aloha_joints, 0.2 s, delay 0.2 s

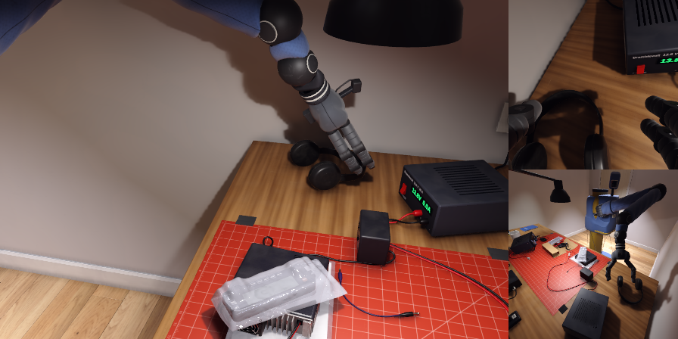R joints 113 2 103 108 51 -17 -35, 658 -854 127, 41 -47 -78, -90 -33 -28, 123, tips 0 -74 177, 15 72 179, -15 71 179. Torso joints 495. Camera -260 -826 571, 84 19 -50, 22 -98 0
[1.976, 0.029, 1.805, 1.883, 0.885, -0.295, -0.614, 0.80, 0.000, -0.074, 0.177, 0.015, 0.072, 0.179, -0.015, 0.071, 0.179, 0.495]

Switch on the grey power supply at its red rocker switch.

[2.035, -0.005, 1.763, 1.906, 0.918, -0.229, -0.636, 1.00, 0.000, -0.093, 0.177, 0.015, 0.090, 0.178, -0.015, 0.090, 0.178, 0.493]
